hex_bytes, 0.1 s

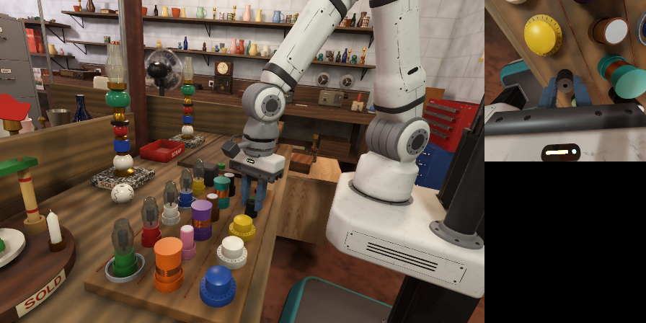R 47 281 500, 0 100 0, -81 0 58, 26. Camera 340, 3 35 94, 100 -9 0

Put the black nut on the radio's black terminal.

7FC7FF8048007FFA9CFEF
